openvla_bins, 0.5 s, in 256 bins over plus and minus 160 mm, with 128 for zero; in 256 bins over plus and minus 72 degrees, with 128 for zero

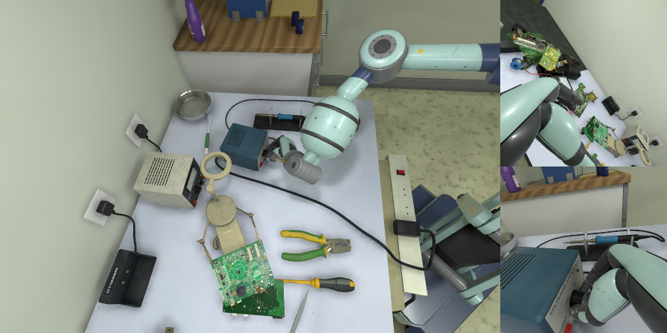R 59 -46 806, -54 19 82, 34 -84 43, 8, tips 15 30 124, 16 62 125, 7 44 67, -10 41 58. L 372 313 210, -53 -52 67, 70 -72 -1, 96, tips 15 12 123, 21 -106 124, 4 -106 125, -13 -107 122. Camera 734, -10 -48 -87

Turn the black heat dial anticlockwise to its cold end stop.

127 129 126 160 137 120 0 128 125 129 128 131 129 128 128 126 128 128 127 128 128 128 128 128 128 255 128 128 128 128 128 128 128 128 128 128 128 128
